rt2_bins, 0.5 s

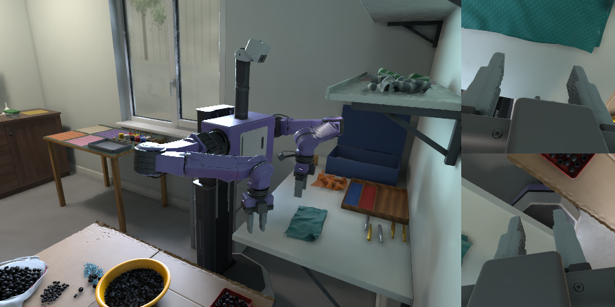R 380 -306 111, 0 0 -100, -54 -84 0, 33. L 385 -21 148, 0 -1 -100, 28 -96 1, 70. Base. Camera 842 -967 651, -62 71 -33, 75 67 2

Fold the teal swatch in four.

0 128 128 128 128 128 128 166 154 143 61 132 118 133 81 128 128 128
